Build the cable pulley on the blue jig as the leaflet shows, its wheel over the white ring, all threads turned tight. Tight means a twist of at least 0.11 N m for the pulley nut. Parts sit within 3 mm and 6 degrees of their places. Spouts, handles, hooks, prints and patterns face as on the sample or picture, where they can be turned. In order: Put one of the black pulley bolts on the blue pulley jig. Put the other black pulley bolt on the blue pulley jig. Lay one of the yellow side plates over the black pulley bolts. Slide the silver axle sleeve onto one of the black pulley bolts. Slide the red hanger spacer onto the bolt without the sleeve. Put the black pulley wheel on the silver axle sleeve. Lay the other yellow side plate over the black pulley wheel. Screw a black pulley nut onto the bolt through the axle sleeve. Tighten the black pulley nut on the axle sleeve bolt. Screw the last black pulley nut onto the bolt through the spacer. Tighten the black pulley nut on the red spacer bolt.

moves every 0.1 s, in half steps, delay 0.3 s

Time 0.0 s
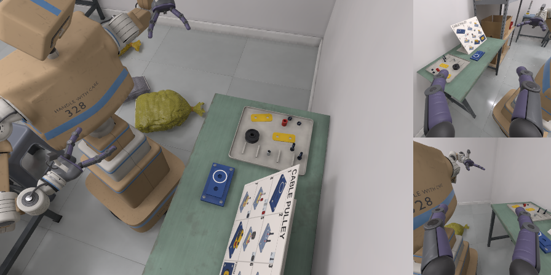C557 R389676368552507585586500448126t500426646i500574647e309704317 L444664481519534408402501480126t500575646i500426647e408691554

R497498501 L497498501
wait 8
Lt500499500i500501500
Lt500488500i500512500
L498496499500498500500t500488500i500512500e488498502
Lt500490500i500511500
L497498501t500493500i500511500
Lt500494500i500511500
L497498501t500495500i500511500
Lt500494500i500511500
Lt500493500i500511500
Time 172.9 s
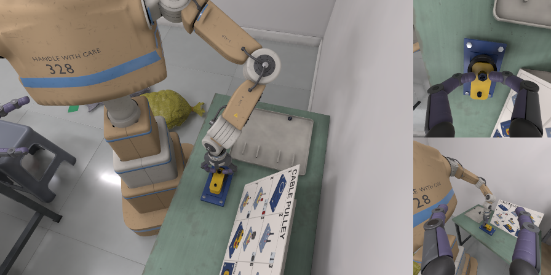C557 R379617342595507531531500405126t500426646i500574647e281640358 L485734362500600500600500504021t500519630i500481631e518636394

L501496503498392499500e496510505
L499496502500392500500
L499498502500390500500
L499498502500390500500t500495500i500505500
L499496502500390500500
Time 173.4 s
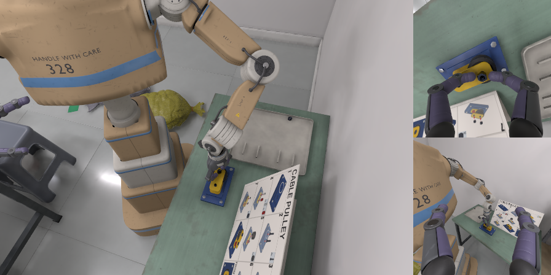C557 R379617342595507531531500405126t500426646i500574647e281639358 L485734362500600500552500585021t500519630i500481631e517639397

L499496502500398500500t500496500i500505500
L499498502500434500500t500501500i500501499
L499498502500476500500t500500499i500504497
Lt500498498i500507496
Lt500496498i500507496
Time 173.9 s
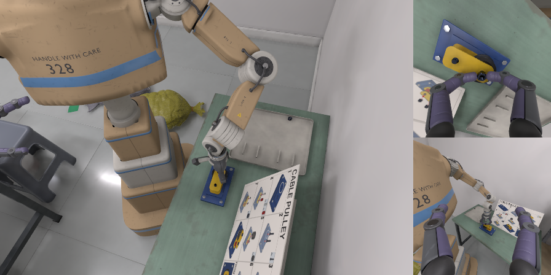C557 R379617342595507531531500405126t500426646i500574647e281639358 L485734362500600500462500593014t500515630i500485631e516643399

Lt500495498i500507497
L499498502498506499500i500507497
L499498502498542499500
L501496503500582500500e505484487
L499496502500604500500
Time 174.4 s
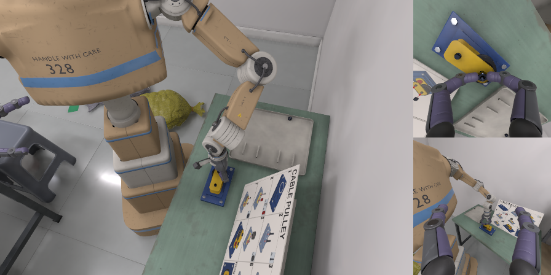C557 R379617342595507531531500405126t500426646i500574647e281639358 L485734362500600500458500591011t500515629i500487630e516643399

L499498502500608500500i500508497
L499498502499606502500
L501498503500606500500
L501498503500610500500
L499498502500608500500
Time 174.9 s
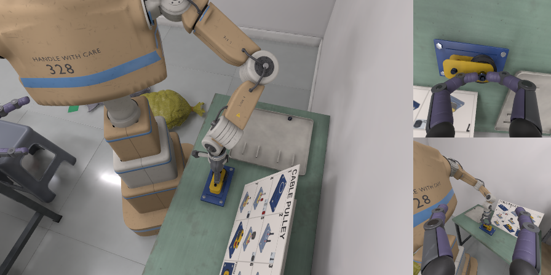C557 R379617342595507531531500405126t500426646i500574647e281640358 L485734362500600500534500594011t500515629i500487630e517640397

L499496502500608500500e500482485
L501498503500608500500
L500498500500608500500
L499498502500610500500
L499498502500610500500
